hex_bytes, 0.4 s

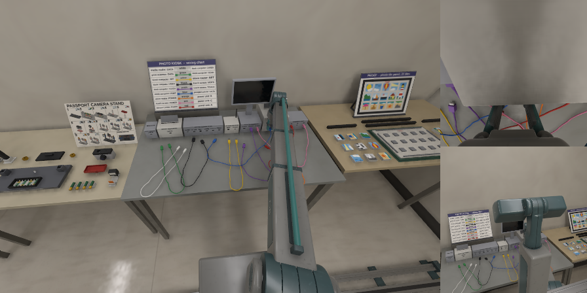R 335 754 878, 0 100 3, 100 0 9, 16. Base. Camera 1659, 0 73 68, 100 0 0

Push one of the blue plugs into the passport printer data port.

87E800807800800800FFF800800800
